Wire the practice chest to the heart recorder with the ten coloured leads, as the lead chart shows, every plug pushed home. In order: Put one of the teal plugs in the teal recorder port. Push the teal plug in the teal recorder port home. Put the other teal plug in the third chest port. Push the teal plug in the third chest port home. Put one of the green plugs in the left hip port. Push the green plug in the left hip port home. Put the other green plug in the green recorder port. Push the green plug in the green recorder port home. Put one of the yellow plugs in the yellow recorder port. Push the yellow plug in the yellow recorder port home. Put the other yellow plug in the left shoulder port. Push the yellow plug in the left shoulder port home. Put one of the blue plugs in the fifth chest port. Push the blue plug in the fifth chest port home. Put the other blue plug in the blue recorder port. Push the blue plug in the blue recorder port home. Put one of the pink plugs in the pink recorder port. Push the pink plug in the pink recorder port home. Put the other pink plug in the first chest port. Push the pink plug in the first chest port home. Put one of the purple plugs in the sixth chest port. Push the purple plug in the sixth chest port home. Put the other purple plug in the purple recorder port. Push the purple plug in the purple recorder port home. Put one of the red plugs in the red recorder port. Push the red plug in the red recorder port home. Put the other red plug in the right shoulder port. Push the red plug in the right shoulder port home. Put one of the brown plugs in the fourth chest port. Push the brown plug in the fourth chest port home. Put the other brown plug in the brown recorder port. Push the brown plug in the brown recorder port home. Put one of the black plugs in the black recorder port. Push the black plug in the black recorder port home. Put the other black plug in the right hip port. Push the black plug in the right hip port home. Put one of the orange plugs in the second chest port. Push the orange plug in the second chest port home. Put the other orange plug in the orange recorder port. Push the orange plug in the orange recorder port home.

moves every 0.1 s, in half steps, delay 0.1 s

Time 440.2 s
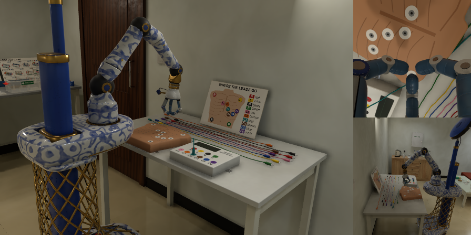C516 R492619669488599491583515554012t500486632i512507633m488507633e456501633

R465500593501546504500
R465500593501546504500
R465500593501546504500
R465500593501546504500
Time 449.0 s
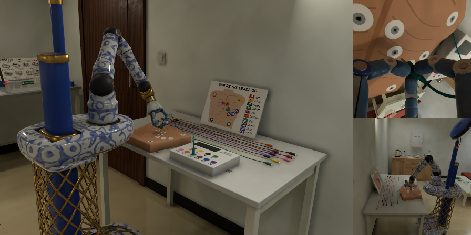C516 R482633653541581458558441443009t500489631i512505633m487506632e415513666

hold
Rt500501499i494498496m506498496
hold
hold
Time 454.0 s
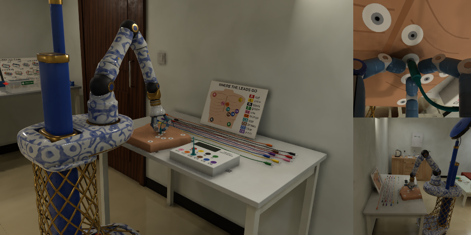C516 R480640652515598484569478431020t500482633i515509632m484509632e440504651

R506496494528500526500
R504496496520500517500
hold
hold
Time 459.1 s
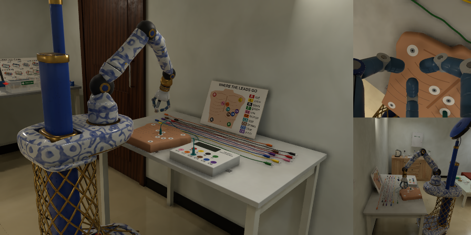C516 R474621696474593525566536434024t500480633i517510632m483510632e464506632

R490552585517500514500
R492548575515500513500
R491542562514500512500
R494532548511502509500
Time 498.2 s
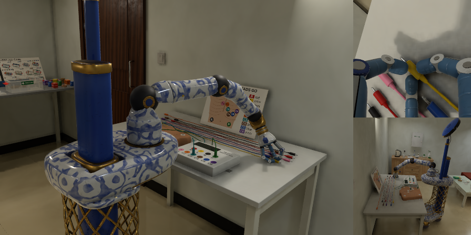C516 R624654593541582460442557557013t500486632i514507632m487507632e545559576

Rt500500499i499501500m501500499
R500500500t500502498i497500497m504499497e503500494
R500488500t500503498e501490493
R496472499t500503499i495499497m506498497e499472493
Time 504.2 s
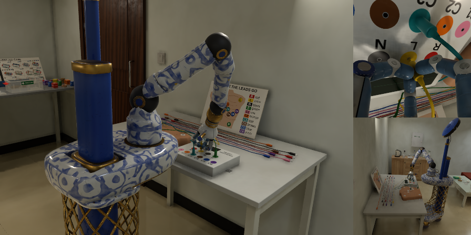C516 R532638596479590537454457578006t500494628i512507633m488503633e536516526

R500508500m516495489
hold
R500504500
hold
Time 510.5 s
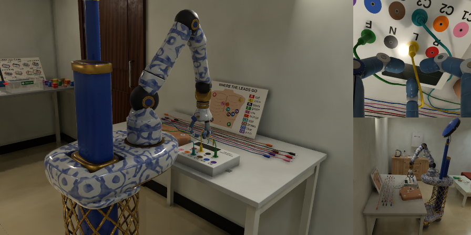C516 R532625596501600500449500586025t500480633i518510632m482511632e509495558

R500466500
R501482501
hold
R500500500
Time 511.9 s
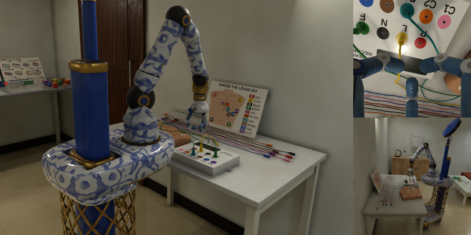C516 R527619602500600500449500586024t500480633i518510632m483510632e499492560

B503543500
B504547500
B504551500
B504554500
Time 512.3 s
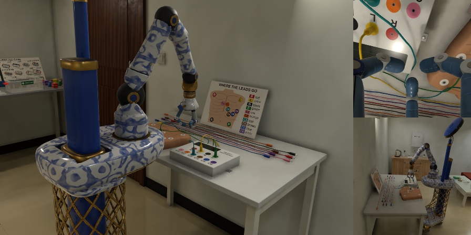C516 R517618614500600500449500586024t500480633i518510632m483510632e487492573

B504555500
B504556501
B504556501
B504555500
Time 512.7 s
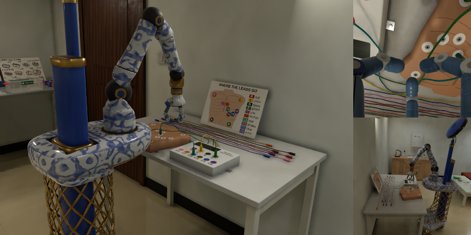C516 R501619632501600500449500586024t500480633i518510632m483510632e471492591

B503553500
B503550500
B503545500
B503540500
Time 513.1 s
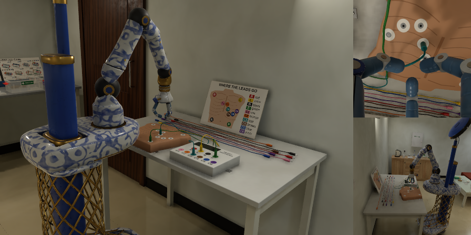C516 R483618651501600500449500586024t500480633i518510632m483510632e456492609

B503535500
B502530500
B502523500
B501516500
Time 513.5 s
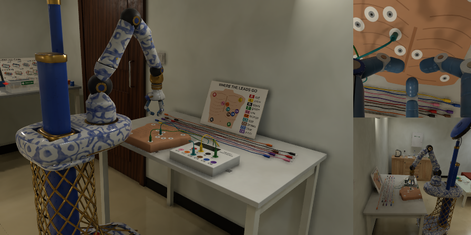C516 R473619663501600500449500586024t500480633i518510632m483510632e445492620

B500508500
hold
hold
hold
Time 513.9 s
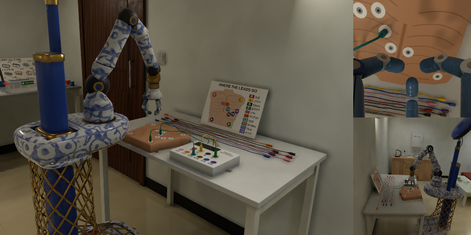C516 R470618666501600500449500586024t500480633i518510632m483510632e442492624

hold
hold
hold
R504500521499522499500t500505500i496498500m504498500
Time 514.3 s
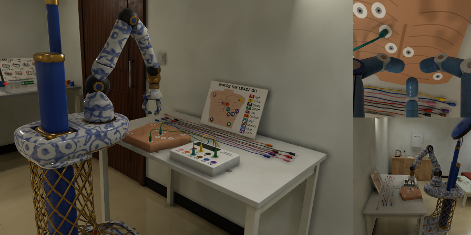C516 R470618666501600500449500586024t500480633i518510632m483510632e442492624

R505500542496546499500
R508500554496556499500t500505500i496498500m504498500
R506500555496558499500t500500499i499499499m501499499
R506498555496560499500t500502498i496498497m504497497
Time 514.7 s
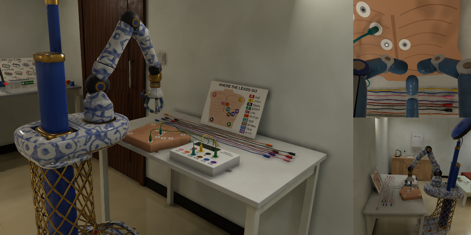C516 R471619673501600497474503597016t500485633i514508632m486508632e443494630

R508498557494560500500t500500499i499500500m501500500
R509500555494560500500t500503499i496498499m504498499
R509500555494560500500t500504498i495497497m505497497
R509500555496560501500t500506497i493496495m507496495
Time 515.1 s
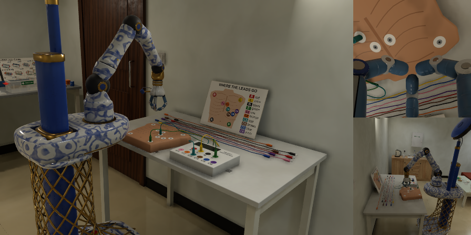C516 R473618685499600493519508598011t500486631i512507631m489507631e445499640

R509502555496560501500t500499502i502501502m497501502
R508504554496560501500m495503504
R507508552497560503500
R508512551499560504500
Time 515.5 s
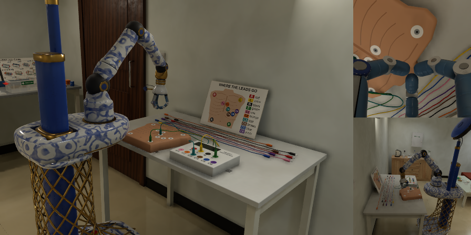C516 R475619697493599490561512579008t500488632i510506631m490505631e447505649

R508514548499560504500
R509518547499560504500
R508522545499560504500
R507526544501560504500
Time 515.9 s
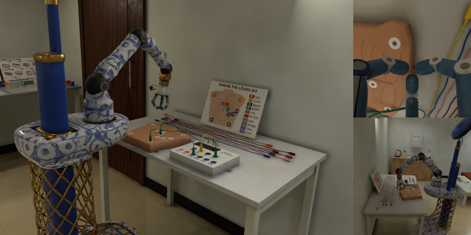C516 R476623710484599493591517538012t500486633i512507632m488507633e449513657

R507528544501560504500
R505532542501558504500
R507536541501558504500
R508536540503560506500
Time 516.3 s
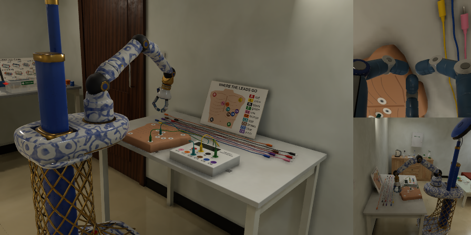C516 R477629719479598500598521494012t500486633i512507632m488507633e451521663

R507536538504560504500
R505536540504560504500
R505534540504560504500
R507530535506554503500
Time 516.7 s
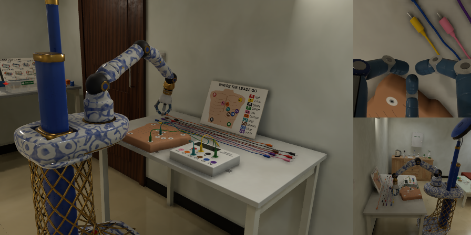C516 R479637729478597511584525452012t500486633i512507632m488507633e453529668

R503526528506544503500
R501516516504526501500
hold
hold
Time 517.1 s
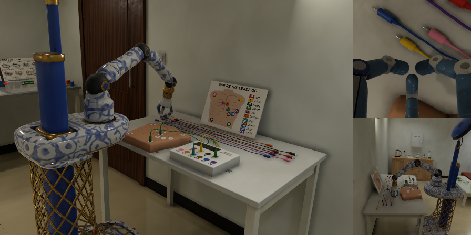C516 R479642734480596519568528432012t500486633i512507632m488507633e453533670

hold
R490512513506500492500t500499500
R483526525511500483500
R478534532514498478500
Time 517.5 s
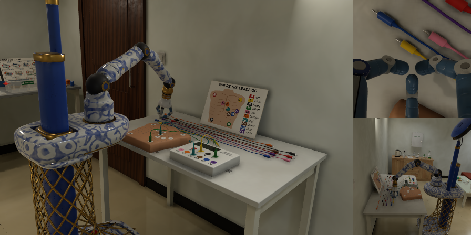C516 R478644736484596522569527433012t500486633i512507632m488507633e452532670

R478538532514498478500
R484532521510500485500
R491522508
R499516501
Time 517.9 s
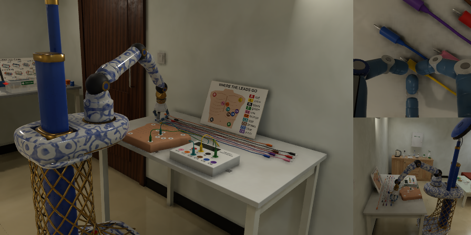C516 R475651741496595530573523435012t500486633i512507632m488507633e448533674

R500516500
R497510497
R494504494
R487502487
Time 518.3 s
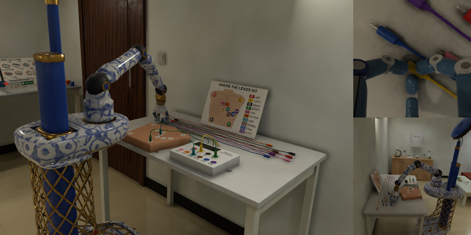C516 R475653741496595530573523435013t500485633i513506632m488507633e448535674

R482502481i499501501
R479500476
R479502476500500503500t500497500i502503501m497502500
R487504484504500516500t500495500i505505500m494503500
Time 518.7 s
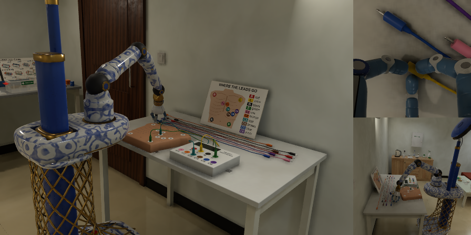C516 R471653737496595530573523436013t500485633i513507633m487507633e448532673

R499502493508498528500t500495500m495503500
R506500497511496534500i503502500
R506500500511496537500i501500500
R504502499511496537500
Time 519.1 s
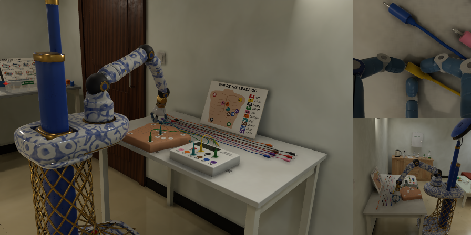C516 R470654736477591535567541438024t500480633i518511633m483510632e458534667

R504502499511496534500
R504500499508498523500
hold
hold
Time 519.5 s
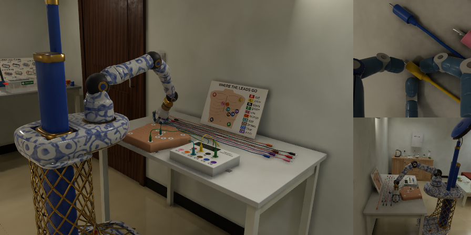C516 R470653736460582540559557442024t500480633i518510633m482509632e468543661

Rm500502501
R500502500500498500500t500503500i497499500m502500501
R503502500500484500500t500505500i496498500m504498500
R503504500500472500500t500505500i496498500m505498500
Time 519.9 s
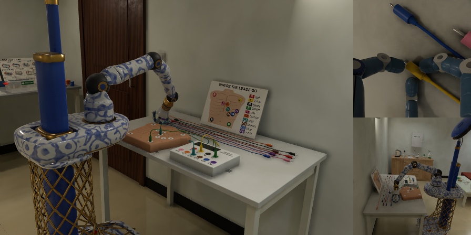C516 R470653736459582539560557444022t500481633i517509633m483509633e469543661

R501506501500478500500t500504500i496498500m505498500
R499506501t500504500i496498500m505498500
Rt500504500i496498500m505499500
Rt500500499i499500499m502500499
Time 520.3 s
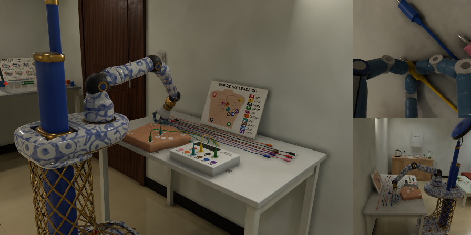C516 R470654735454582534567557452013t500486633i513507632m487506633e469547663

R500498500t500502498i496499497m504499497
R500486500m504499496
R501470499i495498497m505499497
R504460493t500502499m505498497e503470483
R504456490i495498497
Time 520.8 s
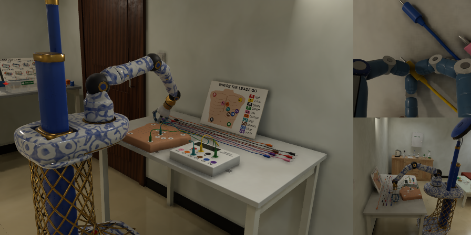C516 R470651735454582534567557452010t500488631i512506632m488506632e468545662

R503460492
R501476496
Rm506499496
hold
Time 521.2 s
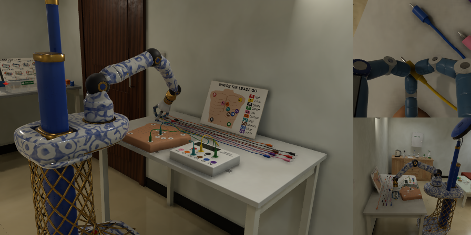C516 R471643734454582534567557452010t500489630i512506632m488505632e468539659

hold
hold
R509486483496500493500t500500501i494499496
R519472465490500487500
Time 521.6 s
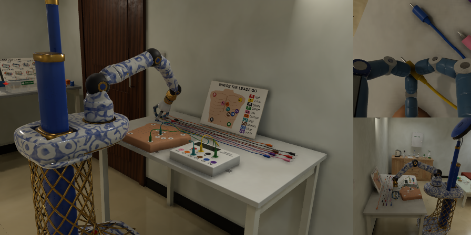C516 R471643734454582534567557452010t500489630i513506632m488505632e468539659

R525458448485500481500
R530450437482500476500
R535444427479500473500
R538444421476502470500
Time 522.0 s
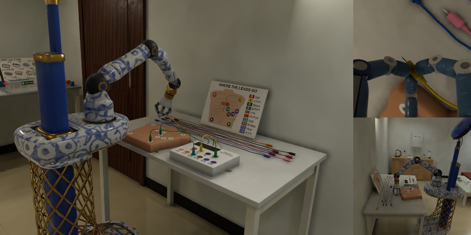C516 R477635723466591526573543447010t500489631i512506632m488505632e463525656

R539452420476502470500
R539460420476500470500
R541470416475500469500
R542480414473500470500
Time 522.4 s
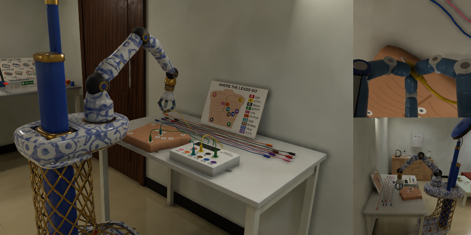C516 R484626708484598513579520442010t500489631i512506632m488505632e452511653

R543488413475500471500
R545496409476500470500
R545498409475500469500
R543498410475500469500i494500496
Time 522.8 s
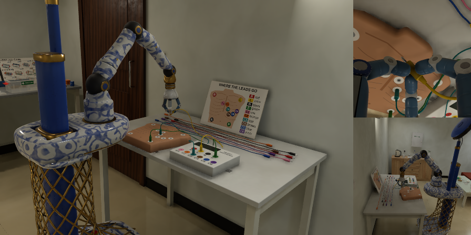C516 R496623686509599494580490440010t500489631i512506632m488505632e444505652

R545500409475500469500
R545500409475500469500
R545502411475502469500t500499500m506500496
R540510418476502470500
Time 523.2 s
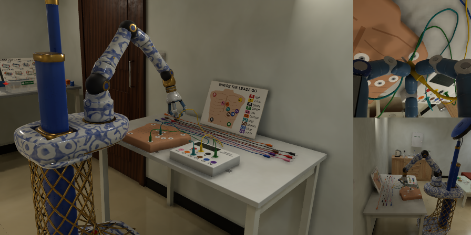C516 R506623665530593478574463444010t500489631i512507632m488506632e437505656

R525532448480500474500
R512554480486498480500i494499497
R504556496
R500544500
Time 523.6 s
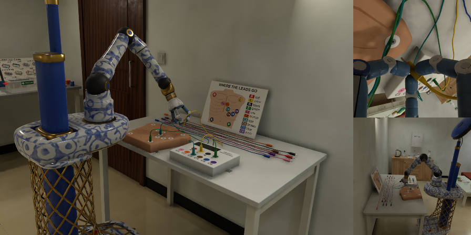C516 R512628653544583467566445450010t500488631i512507632m488506632e432515669

R500524500499500499500
hold
hold
hold
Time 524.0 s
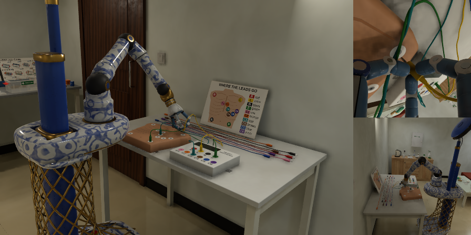C516 R512635653547581465565441451010t500488631i512507632m488506632e432521674

hold
hold
R500506500
R500514500
R501516499
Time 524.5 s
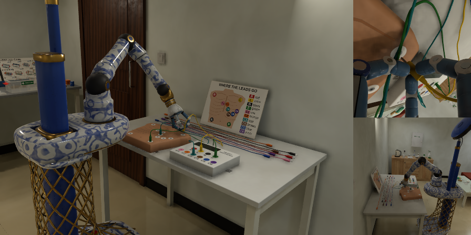C516 R512636653547581465565441451010t500488631i512507632m488506632e432521674

R501512499t500502499i495497497m506498497
R501510493
R502506490
R500504494t500501500i494498497
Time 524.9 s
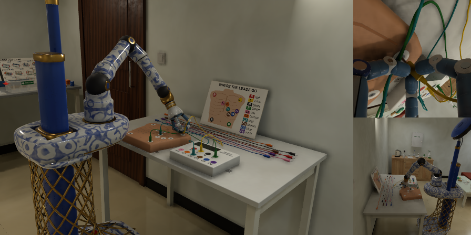C516 R513639652547581465565441451010t500489630i513506632m488506632e433524675

R501504499
R500504500
hold
hold
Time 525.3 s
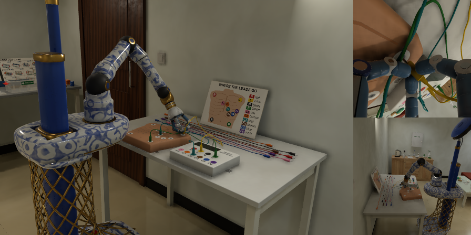C516 R513639652547581465565441451009t500490629i512507632m488506632e433524675

hold
hold
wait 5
R497502503507500507500t500501501i493496496m507497496
R494502506514500517500t500504498i489494492m511495492
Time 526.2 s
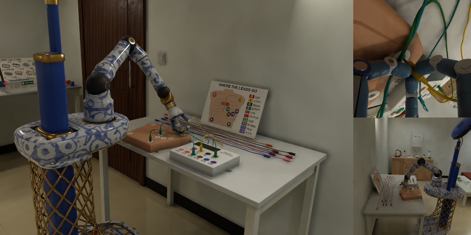C516 R513639652547581465565441451009t500490629i512507632m488506632e433524675

R494502508515500521500t500505498i487493491m513494491
R494502508514500520500m513494491
R496502507510500513500t500504498i487493491
R500504503t500504498
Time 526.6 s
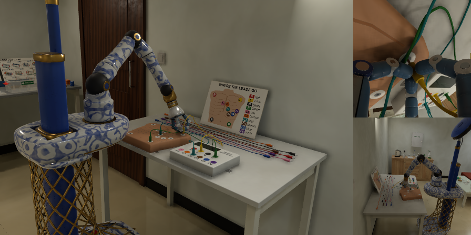C516 R511640654536589473571455446007t500492629i512506632m488505632e443516665

R499508501i486493491m514494491
R500508500
R500506500t500504498
Rt500505498i486493490
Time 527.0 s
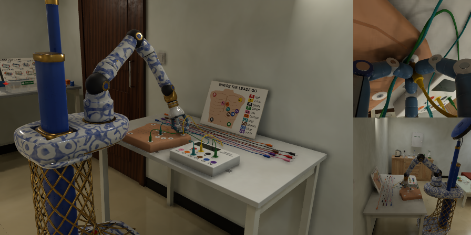C516 R511641654534591475572458445007t500492629i512506633m488505633e445516663

Rm514493490
hold
Rt500505497
hold
R500500500m514493490
Rt500501499i489495493m510496493
Rt500495501i497499497m502500497
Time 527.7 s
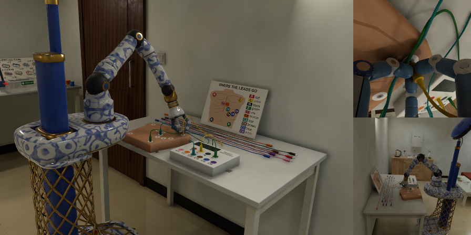C516 R510641654534591475572458445007t500492630i512506633m489505633e445516663

Rt500491503i502503500m497503500
Rt500490503i503504500m496504500
Rt500494502i503504500m496505500
hold
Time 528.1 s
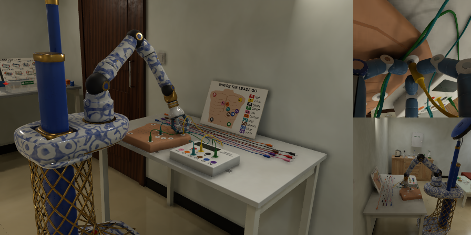C516 R510641654534591475572458445017t500483632i514508633m486508633e445516663

Ri501500500m499501500
hold
hold
R501498499501500501500
R503498497510500513500e542482448
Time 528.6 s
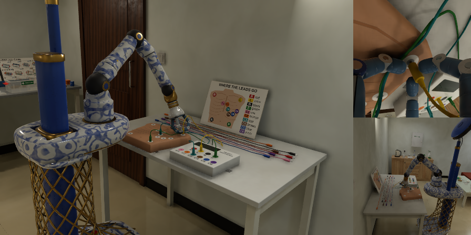C516 R510641654534591475572458445020t500482632i516509633m484510632e445516663

R503500494518500524500
R506498492522500531500
R504496493524500533500
R506496494525500531500
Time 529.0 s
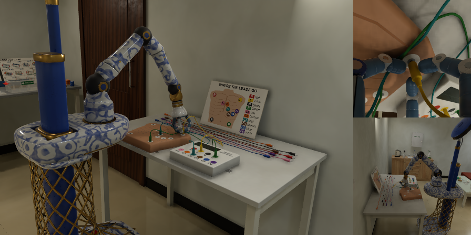C516 R511641654517598487578478441020t500482632i516509633m484509632e457512648

R506496494524500530500
R503498497517500520500
hold
hold
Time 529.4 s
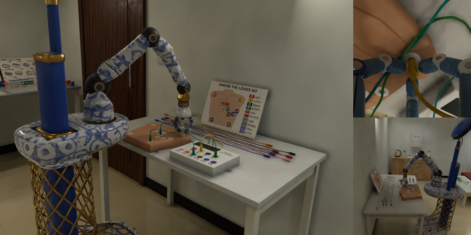C516 R511640654501600500580499440020t500482632i516509633m484509632e467512631

R499500499
hold
hold
hold
R500498503t500499500
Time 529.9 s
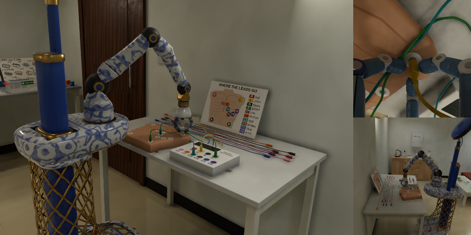C516 R511640654500600500580500440020t500482632i516509633m484509632e468512630

R500496506t500503500i498499500m502498500
Rt500505500i496498500m504497500
Ri496498500
Rt500504500i495498500m504498500
